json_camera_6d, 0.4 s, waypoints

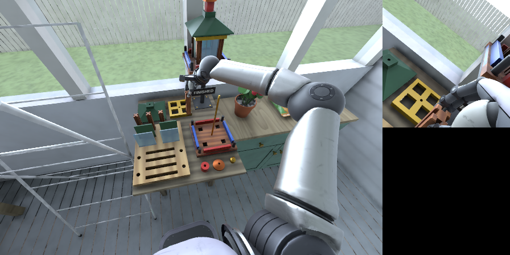R -14 -157 640, -26 64 72, -19 -77 61, 15, tips 13 24 104, 20 51 105, 7 52 105, -8 35 48. Base. Head -15 51. Camera 1441, 0 -63 -78
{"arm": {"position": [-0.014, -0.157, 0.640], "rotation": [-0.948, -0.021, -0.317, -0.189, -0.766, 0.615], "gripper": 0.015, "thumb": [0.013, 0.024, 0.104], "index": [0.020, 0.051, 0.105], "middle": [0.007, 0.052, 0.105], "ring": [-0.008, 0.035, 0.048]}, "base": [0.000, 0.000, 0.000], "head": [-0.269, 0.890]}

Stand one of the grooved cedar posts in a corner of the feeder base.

{"arm": {"position": [0.097, -0.157, 0.617], "rotation": [-0.949, -0.020, -0.316, -0.190, -0.764, 0.617], "gripper": 0.000, "thumb": [0.016, 0.049, 0.095], "index": [0.018, 0.039, 0.100], "middle": [0.005, 0.040, 0.099], "ring": [-0.008, 0.036, 0.046]}, "base": [0.000, 0.000, 0.000], "head": [-0.268, 0.890]}
